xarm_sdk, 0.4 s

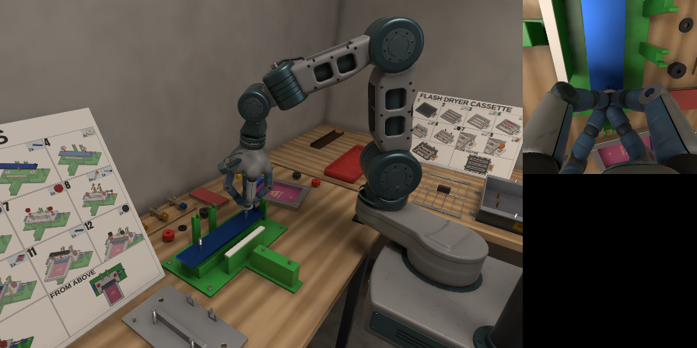R 514 92 114, 10 -6 -99, 68 -72 11, 4, tips 0 -16 155, 16 0 157, 0 7 153, -17 0 157. Base. Camera 78 683 551, 50 -75 -44, -82 -57 5
arm.set_servo_cartesian([514.0, 91.5, 114.1, 173.6, -2.1, 43.5])
arm.set_gripper_position(21)
arm.move_thumb(0.0, -15.6, 155.1)
arm.move_index(15.9, 0.0, 156.6)
arm.move_middle(0.0, 7.3, 152.5)
arm.move_ring(-17.1, 0.0, 156.5)
base.move(0.0, 0.0, 0.0)

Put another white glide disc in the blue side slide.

arm.set_servo_cartesian([514.0, 91.6, 111.5, 173.6, -2.2, 43.5])
arm.set_gripper_position(12)
arm.move_thumb(0.0, -13.1, 153.8)
arm.move_index(6.9, 0.0, 152.4)
arm.move_middle(0.0, 8.0, 153.1)
arm.move_ring(-8.3, 0.0, 152.5)
